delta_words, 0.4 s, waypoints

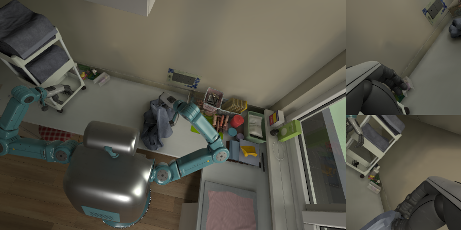R 54 795 486, -23 93 28, -60 -36 71, 1, tips 14 33 125, 22 49 125, 7 49 127. L -492 912 550, 8 99 15, -51 17 -84, 54, tips 15 -12 124, 21 -81 125, 4 -82 125. Camera 1928, 13 88 46, 99 -15 0

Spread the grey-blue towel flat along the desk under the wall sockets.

R left 54 up 59 away 22 tipaway 2 cw 6 tipleft 3 close 1t505532487i495479489m498488493 L right 0 open 1t500500500i500500500m501500500
